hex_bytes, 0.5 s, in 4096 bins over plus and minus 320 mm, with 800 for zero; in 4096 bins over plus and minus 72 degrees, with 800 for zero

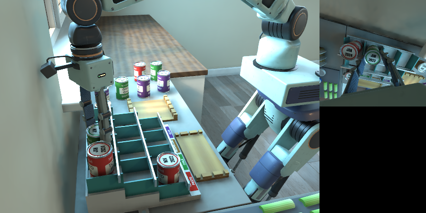R -148 361 544, 1 100 0, -68 1 73, 53. Base. Camera 1299, 0 48 88, 100 0 0

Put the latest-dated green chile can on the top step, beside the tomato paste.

7FE8007FB80080080081F800800800
